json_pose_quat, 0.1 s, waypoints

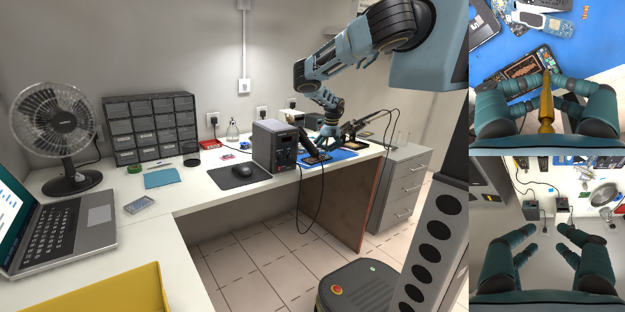R 475 -218 1172, 57 0 -82, 0 100 0, 30, tips 18 -23 131, 19 23 131, -19 23 131, -19 -23 131. L 409 -10 789, 0 0 -100, -46 -89 0, 8, tips 19 11 109, 19 -12 110, -19 -8 109, -19 9 109. Base. Camera -335 847 1214, 83 -41 -39, -45 -89 -2
{"right": {"position": [0.475, -0.218, 1.172], "rotation": [0.298, 0.000, 0.955, 0.002], "gripper": 0.030, "thumb": [0.018, -0.023, 0.131], "index": [0.019, 0.023, 0.131], "middle": [-0.019, 0.023, 0.131], "ring": [-0.019, -0.023, 0.131]}, "left": {"position": [0.409, -0.010, 0.789], "rotation": [0.001, 0.972, -0.235, 0.002], "gripper": 0.008, "thumb": [0.019, 0.011, 0.109], "index": [0.019, -0.012, 0.110], "middle": [-0.019, -0.008, 0.109], "ring": [-0.019, 0.009, 0.109]}, "base": [0.000, 0.000, 0.000]}

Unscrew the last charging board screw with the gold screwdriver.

{"right": {"position": [0.476, -0.218, 1.172], "index": [0.019, 0.023, 0.132], "middle": [-0.019, 0.024, 0.131], "ring": [-0.019, -0.024, 0.131]}, "left": {"position": [0.409, -0.012, 0.787], "rotation": [0.001, 0.986, -0.166, 0.002], "gripper": 0.007, "thumb": [0.019, 0.012, 0.108], "index": [0.019, -0.011, 0.109], "middle": [-0.019, -0.004, 0.109], "ring": [-0.019, 0.005, 0.109]}}
